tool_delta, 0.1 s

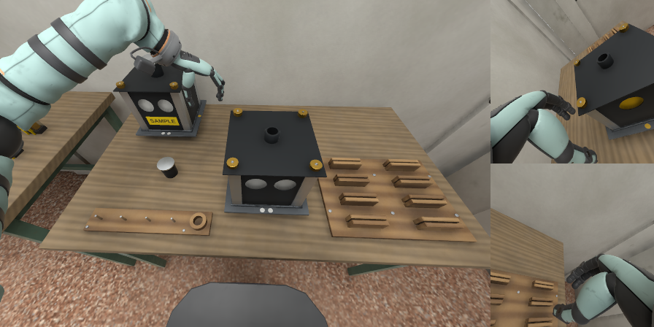R 427 178 253, 0 100 0, 60 0 80, 36, tips 12 15 104, 17 64 105, 4 64 105. L -102 257 397, 0 100 0, -92 0 -39, 59, tips 13 -4 105, 18 -76 105, 4 -75 105. Base. Head 2 42. Camera 1300, -1 80 60, 100 1 0

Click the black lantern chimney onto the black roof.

R500500500500500500499t500499500i500500500m500500500 L490544522500500477514t500507500i500493500m500493500 B500500500 E501500
